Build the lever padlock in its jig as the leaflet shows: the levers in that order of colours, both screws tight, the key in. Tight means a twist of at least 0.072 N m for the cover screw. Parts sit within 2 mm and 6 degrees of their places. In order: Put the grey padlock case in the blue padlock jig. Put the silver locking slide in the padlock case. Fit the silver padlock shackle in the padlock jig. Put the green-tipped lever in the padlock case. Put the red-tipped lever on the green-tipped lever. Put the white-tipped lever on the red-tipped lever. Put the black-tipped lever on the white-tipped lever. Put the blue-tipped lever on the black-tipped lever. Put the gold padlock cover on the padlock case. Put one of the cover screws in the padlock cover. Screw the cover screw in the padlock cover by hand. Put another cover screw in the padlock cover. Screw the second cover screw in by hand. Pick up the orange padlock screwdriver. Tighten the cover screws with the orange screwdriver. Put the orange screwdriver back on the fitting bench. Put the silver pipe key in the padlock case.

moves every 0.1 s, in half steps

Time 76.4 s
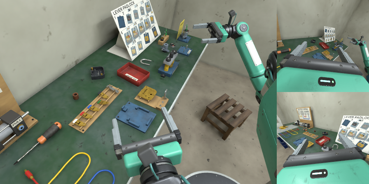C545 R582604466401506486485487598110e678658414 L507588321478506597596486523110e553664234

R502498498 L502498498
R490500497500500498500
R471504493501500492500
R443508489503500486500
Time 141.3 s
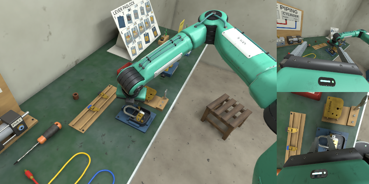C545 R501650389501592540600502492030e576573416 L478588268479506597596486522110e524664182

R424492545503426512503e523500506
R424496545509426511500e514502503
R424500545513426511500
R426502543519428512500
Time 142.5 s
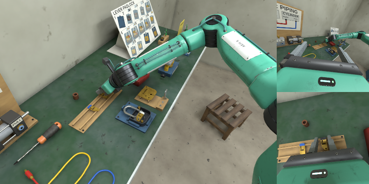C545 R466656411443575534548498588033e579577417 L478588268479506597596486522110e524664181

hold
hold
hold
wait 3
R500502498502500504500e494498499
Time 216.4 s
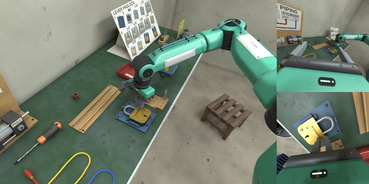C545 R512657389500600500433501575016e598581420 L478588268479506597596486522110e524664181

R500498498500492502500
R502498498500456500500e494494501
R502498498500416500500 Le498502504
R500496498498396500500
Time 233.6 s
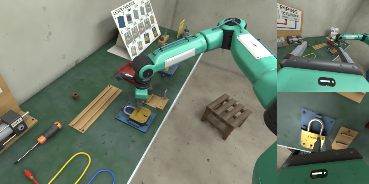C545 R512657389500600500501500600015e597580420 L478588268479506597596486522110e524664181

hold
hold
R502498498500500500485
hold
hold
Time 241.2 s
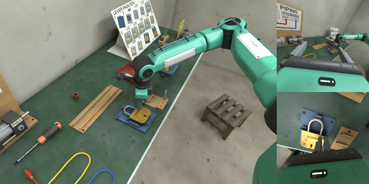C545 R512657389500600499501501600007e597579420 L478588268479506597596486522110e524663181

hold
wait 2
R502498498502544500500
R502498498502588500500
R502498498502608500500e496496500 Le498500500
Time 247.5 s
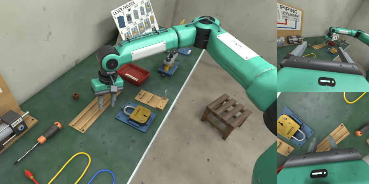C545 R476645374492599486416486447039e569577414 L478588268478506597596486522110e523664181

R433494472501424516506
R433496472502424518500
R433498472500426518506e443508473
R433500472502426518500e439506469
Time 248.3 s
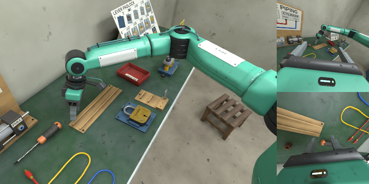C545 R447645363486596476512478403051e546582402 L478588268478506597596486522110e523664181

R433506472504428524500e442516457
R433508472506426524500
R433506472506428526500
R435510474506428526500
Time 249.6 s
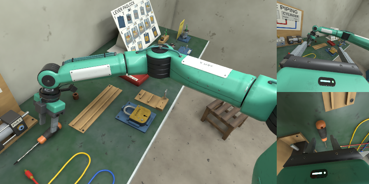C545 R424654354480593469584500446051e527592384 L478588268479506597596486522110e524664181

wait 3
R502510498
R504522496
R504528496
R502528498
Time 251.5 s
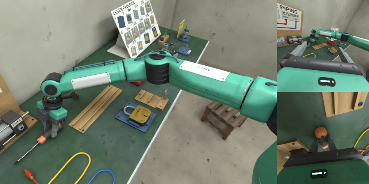C545 R424664353480593469584499446033e526597382 L478588268479506597596486522110e524664181

hold
R502476500
R504452500
R506422499500504500500e501460512
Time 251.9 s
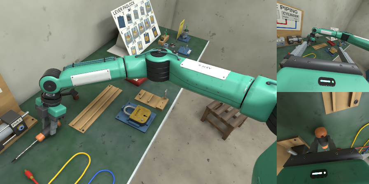C545 R424658354480593469584500445033e527595383 L478588268479506597596486522110e524664181

R514402501496508496500e508452517
R524390502489516493500e514452525
R541396504483528488500
R563418506476542478500
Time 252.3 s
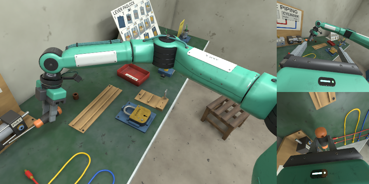C545 R430637354481591464574489434033e531585390 L478588268479506597596486522110e523664181

R581440509469554471500
R591456512465560465500e572496558
R591460512464560463500e571492554
R591464510464558459500
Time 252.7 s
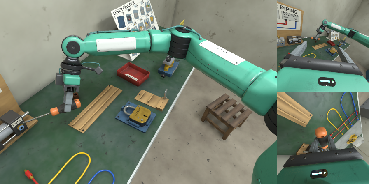C545 R448628357485585450535457417033e546582402 L478588268479506597596486522110e524664181

R591466510466558457500
R591466512466556455500
R591468510468554453500
R591470510467552449500e573494531
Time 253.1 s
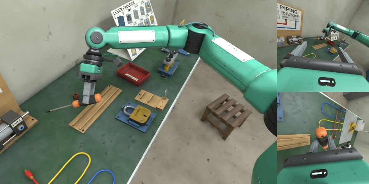C545 R466621360489576436484435425033e562582411 L478588268479506597596486522110e523664181

R589470510469550447500e575494527
R589472512471548444500e577494525
R591476512471548442500e576498521
R589478512471544442500e574500517
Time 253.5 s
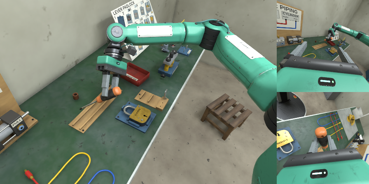C545 R485616363494565424436439453033e579581417 L478588268479506597596486522110e523664181

R591480512472542438500e578498515
R589484510474538438500
R589484512474538436500
R587486512474534436500
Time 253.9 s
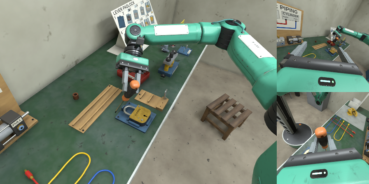C545 R503613366497551414406470485033e596581420 L478588268479506597596486522110e524664181

R583490510476530438500
R561504506484520453500
R539518504489512471500
R518520500495506486500
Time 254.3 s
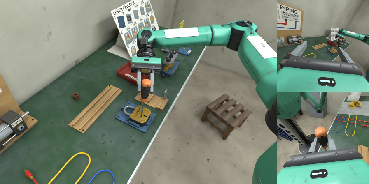C545 R515615368500542409400499500033e607581420 L478588268479506597596486522110e524664181

R506514499
R502506498
R502502498
hold
hold
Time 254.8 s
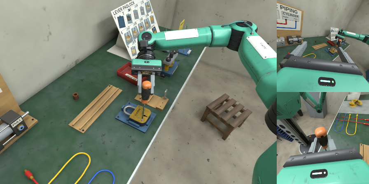C545 R515617368499542409400500500033e608581420 L478588268479506597596486522110e524664181

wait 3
R502502500502500498500
R504506502
R504504500502500498500
hold
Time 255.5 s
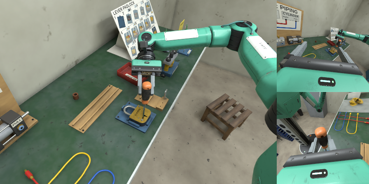C545 R515618369500543410400501500033e608582420 L478588268479506597596486522110e524664181

hold
hold
R502500498
R502502498
R502506498
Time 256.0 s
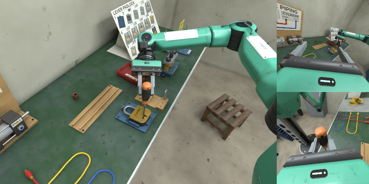C545 R515618369500543410400501500033e608582420 L478588268479506597596486522110e524664181

R500506498
R500506498
R502506496
R502498496
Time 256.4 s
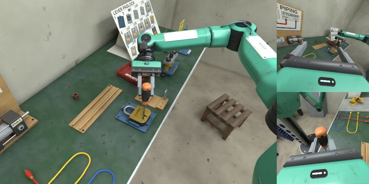C545 R515619369500543410400501500033e608582420 L478587268479506597596486522110e524664181

hold
hold
hold
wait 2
R502500498
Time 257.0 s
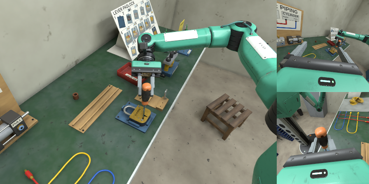C545 R515619369500543410400501500033e608582420 L478588268479506597596486522110e524664181

R502502498500502500500
R500502498500512500500
R500502498500524500500
R500504498500530500500
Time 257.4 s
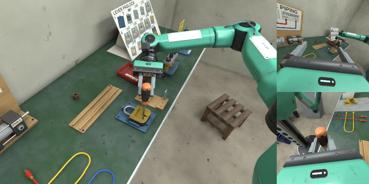C545 R515619369490542410401501512033e611581419 L478588268479506597596486522110e524664181

R502504498500532500500
R500504498502532498500
R500504498502532498500
R502504498502530498500
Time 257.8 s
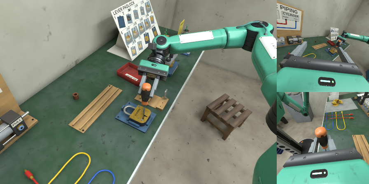C545 R514619369470542415406500534033e622580418 L478588268479506597596486522110e524664181

R502504498500530498500
R502504498500532498500
R502504498500532498500
R502504498500530496500
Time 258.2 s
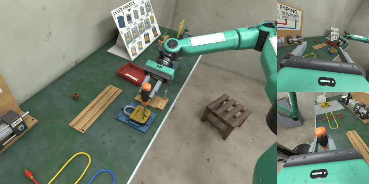C545 R514619369451542424416500554032e632579415 L478588268479506597596486522110e524664181

R502504498500530496500
R502504498500532496500
R502504498500530496500
R502504498500518496500
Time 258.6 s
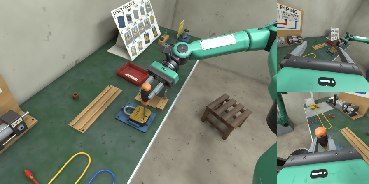C545 R514619369436542436429500570032e639577413 L478588268479506597596486522110e524664181

hold
hold
hold
hold
R504504496500512496500
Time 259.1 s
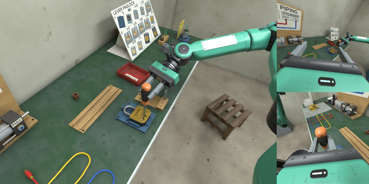C545 R514619369435542437430500572032e640576412 L478588268479506597596486522110e523664181

R502504498500526496500e523496492
R504504498500534496500
R504504498498534498500
R502506500500534498500
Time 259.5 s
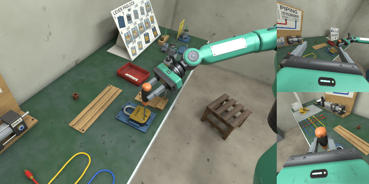C545 R514619369422542454449500586032e645574410 L478588268479506597596486522110e524663181

R500504500500532498500
R502506500500524496500
R502504500498516496500
R502504498498510496500
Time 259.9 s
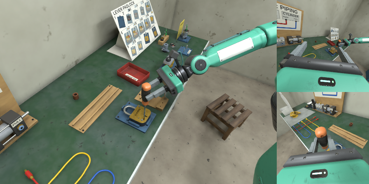C545 R514619370416542467464500593032e645564409 L478588268478506597596486522110e524664181

R504504500498510498500
R506502503500510498500
R506502501500510498500
R502502496502508496500e447412493
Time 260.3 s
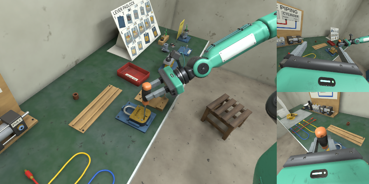C545 R514619370413542473470501596032e641553408 L478588268478506597596486522110e524664181

R501502492e453434494
Re474470496
R504502496498500498500
hold
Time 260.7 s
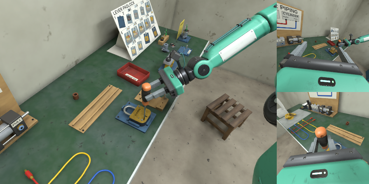C545 R514620370413542474472500596032e635544407 L478588268479506597596486522110e523664181

hold
hold
R504502496498496498500
R504502496498494498500
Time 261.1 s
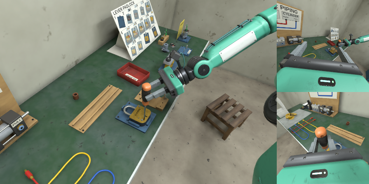C545 R514620370414543473470500595032e637546408 L478588268479506597596486522110e523664181

R502502496498494498500
R502504500498494498500
R502504502500494498500
R502504498500492500500
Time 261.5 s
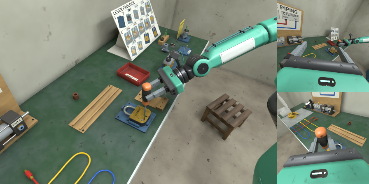C545 R514619370415543469466501594032e644559409 L478587268479506597596486522110e523664181

R501500494500492500500e514554503
R500496496e506526501
R500490496e500508500
R502482496e502502498
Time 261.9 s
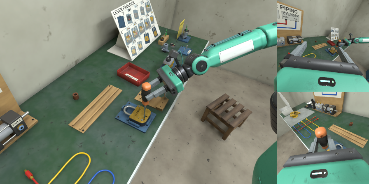C545 R514619370416543466463502593032e646566409 L478588269479506597596486522110e523664181

R504484498e502498498
R502492498e498500500
Re498500502
hold
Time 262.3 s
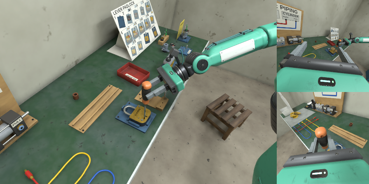C545 R514617370416543466464501593032e646566408 L478588268479506597596486522110e523664181

R502496498
hold
hold
R502494498
R502492498
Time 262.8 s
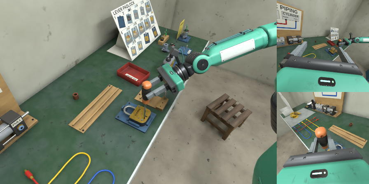C545 R514617370416543467464501593032e647566408 L478588268479506597596486522110e523664181

R502492500500492500500
R502496498500482500500
R502496496500474500500
R501498494500470500500
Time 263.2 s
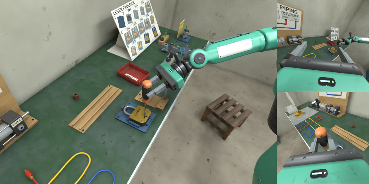C545 R514616370420543458454501589032e648573409 L478588268479506597596486522110e523664181

R501498494500466500500
R502498496500466500500
R504498496500466500500
R504498496500466500500
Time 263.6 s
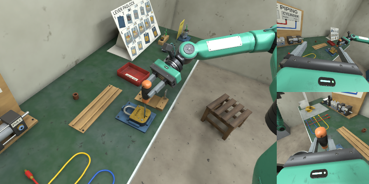C545 R514616369433543440434502575032e643578411 L478588268479506597596486522110e523664181

R504496496500468502500
R502496496500468502500
R502498496500466500500
R502500498500466500500
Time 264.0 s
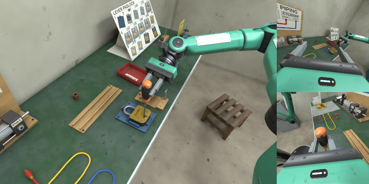C545 R514616369449543425418501557032e635580414 L478588268479506597596486522110e523664181

R504498498500468500500
R504498498500468500500
R504496496500468500500
R502498498502468500500
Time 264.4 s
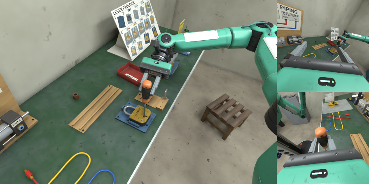C545 R515616369468542415407501536032e625580417 L478588268479506597596486522110e523664181

R502498498502468500500
R504498498500466500500
R504498496500466500500
R504498498500466500500
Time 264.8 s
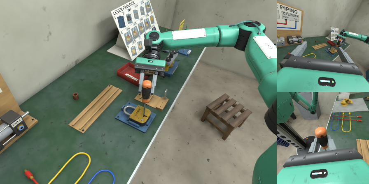C545 R515616369490543410401501512032e614581419 L478588268478506597596486522110e524664181

R504498498500468500500
R504496498500468500500
R502496498500466500500
R502496498500466500500
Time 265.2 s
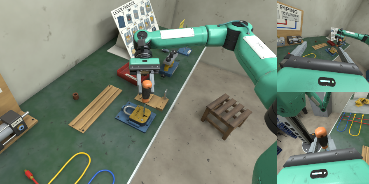C545 R515616369511543410401501488032e602582420 L478588268478506597596486522110e524664181

R504498498500466500500
R504498498500468500500
R504498498500472500500e449496497
R502498498500484500500
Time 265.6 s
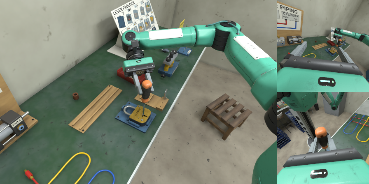C545 R516616369531543415406501466032e591582419 L478588268478506597596486522110e524664181

hold
hold
R502496498
hold
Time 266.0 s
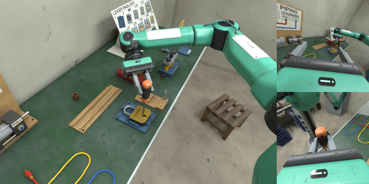C545 R516616369533543416407501464032e590581419 L478588268479506597596486522110e524664181

hold
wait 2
R504502496500500498500
R506506495500500496500
R506508495500500496500
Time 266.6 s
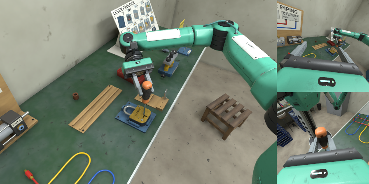C545 R516617369534542416407503464032e590582419 L478588268479506597596486522110e524664181

R504506498
R502502498502500498500
hold
R502496496500500500500
